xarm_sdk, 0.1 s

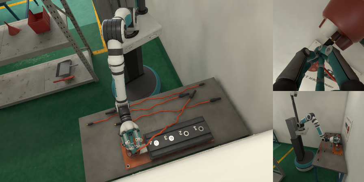R 744 -365 1008, 97 -24 1, 23 94 26, 3, tips 0 -5 142, 8 -12 145, 13 5 145, 4 9 141, -7 2 142. Base. Camera 853 -335 1828, -42 16 -89, 52 85 -9
arm.set_servo_cartesian([744.1, -364.6, 1008.1, 87.5, 75.1, 73.9])
arm.set_gripper_position(15)
arm.move_thumb(0.0, -4.7, 142.4)
arm.move_index(8.1, -12.4, 144.8)
arm.move_middle(12.5, 4.9, 144.5)
arm.move_ring(3.6, 9.2, 141.5)
arm.move_little(-7.4, 2.2, 142.1)
base.move(0.0, 0.0, 0.0)

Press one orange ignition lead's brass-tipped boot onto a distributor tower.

arm.set_servo_cartesian([742.5, -363.8, 994.1, 90.1, 75.0, 76.3])
arm.set_gripper_position(149)
arm.move_thumb(0.0, 15.6, 125.5)
arm.move_index(-24.8, 8.4, 112.0)
arm.move_middle(-15.0, -20.5, 112.6)
arm.move_ring(14.2, -20.1, 114.5)
arm.move_little(23.4, 5.6, 114.2)
base.move(-0.2, 0.0, 0.0)
